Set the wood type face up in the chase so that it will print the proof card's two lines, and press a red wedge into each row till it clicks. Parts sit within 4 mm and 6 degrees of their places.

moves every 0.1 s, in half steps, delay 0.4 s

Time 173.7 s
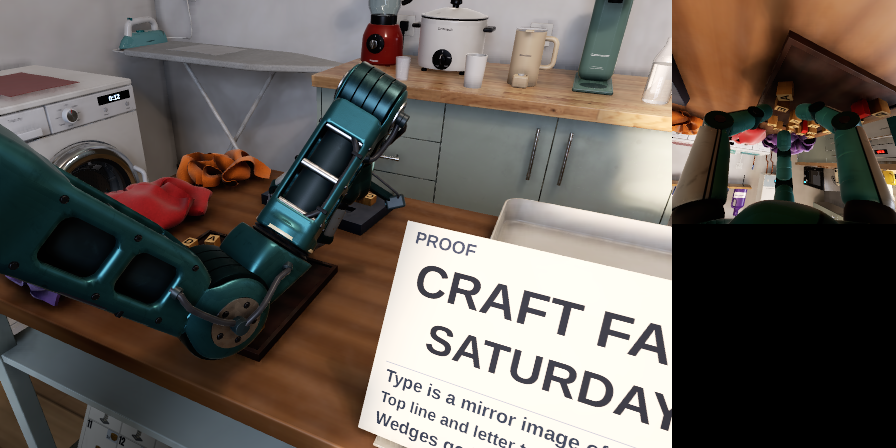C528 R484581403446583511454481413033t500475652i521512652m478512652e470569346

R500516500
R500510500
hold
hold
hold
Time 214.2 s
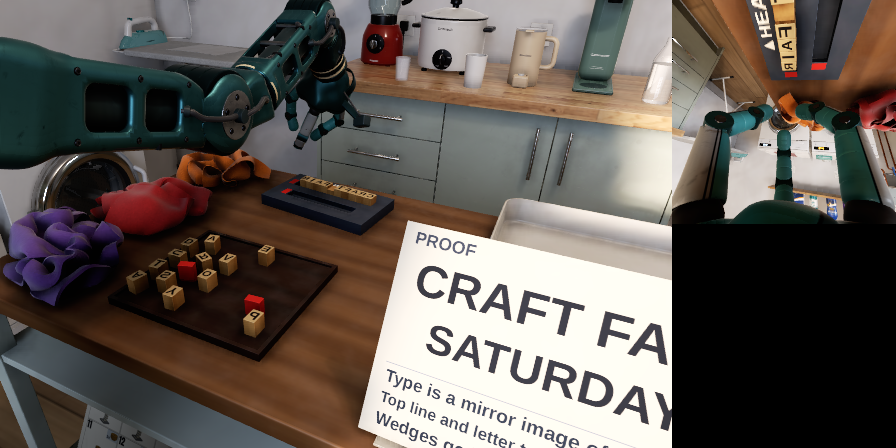C528 R484565472464584541411482459032t500476652i521512652m479512652e463532383

R500454500e500454500
R500456500e500456500
R500458500e500456500
R500458500e500456500
R500460500e501458498
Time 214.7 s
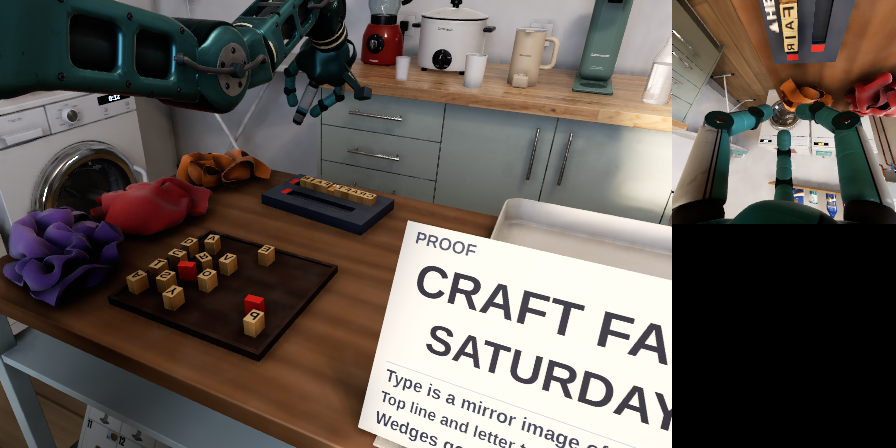C528 R484554472464584541411482459032t500476652i521512652m479512652e462521383

R501470498e501462498
R501482498
R500494500
hold
hold
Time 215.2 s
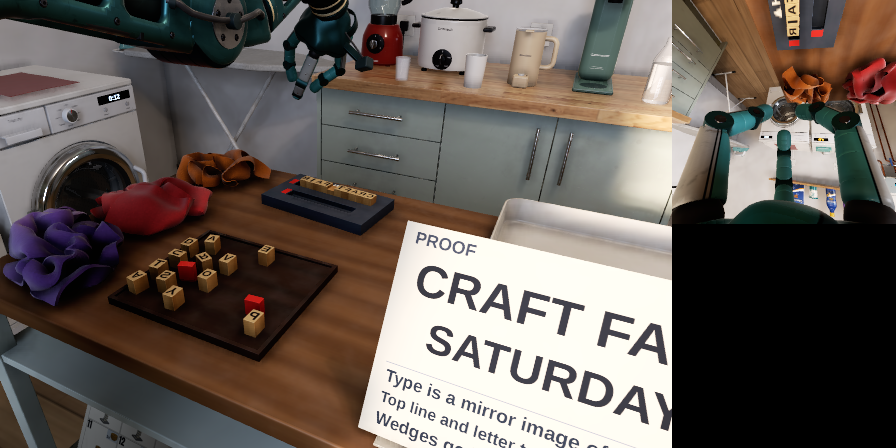C528 R484543472464584541411482459032t500476652i521512652m479512652e462509383

hold
hold
R499502493501512507500
R499506488502528516500
R500510480504546526500
R501512474505560533500
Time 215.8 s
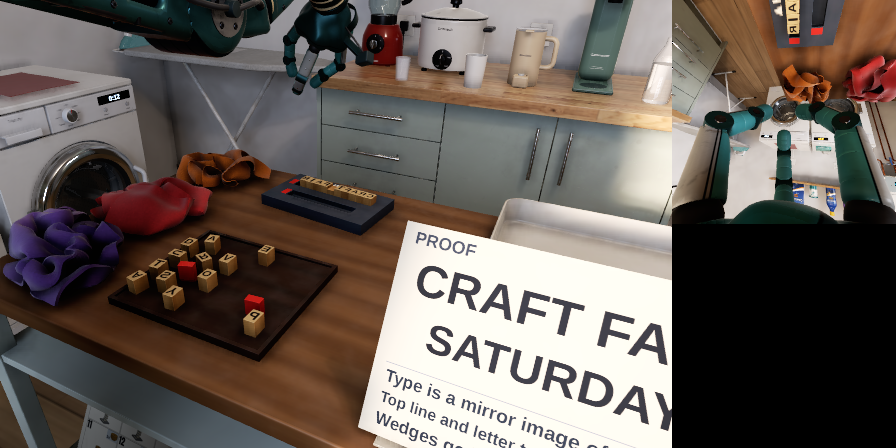C528 R484541472464584541411482459032t500476652i521512652m479512652e462506383

R500518467508574541500
R499520462511584544500
R500522456514588546500
R497522453516588547500
R496524450520588548500
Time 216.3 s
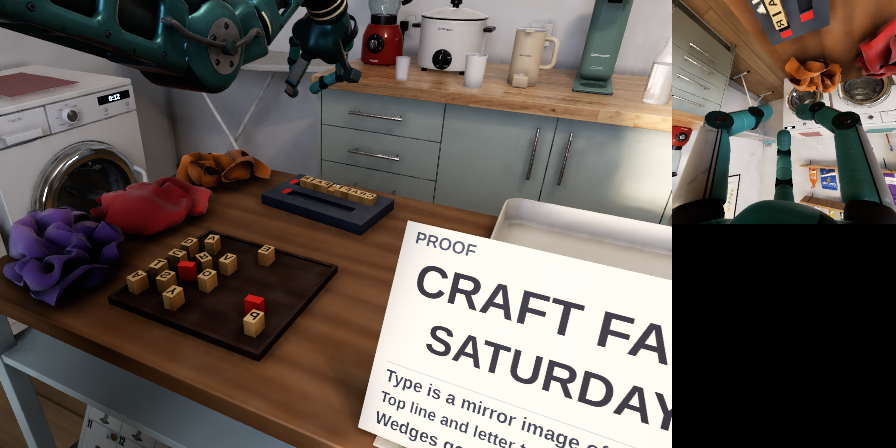C528 R484543469465576554407467487032t500476652i521512652m479512652e461516379

R493524447522586549500
R491524441524586550500
R489522436525584551500
R486524433526582554500
R486524428526580555500
